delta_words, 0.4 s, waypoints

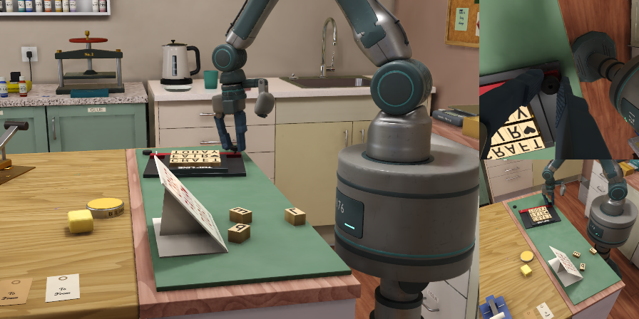R 0 379 1649, 11 99 -5, 91 -12 -40, 25. Base. Camera 429, 0 24 97, 100 0 0

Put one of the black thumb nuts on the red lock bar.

R left 8 near 7 tipnear 1 cw 55 close 6 B501499500
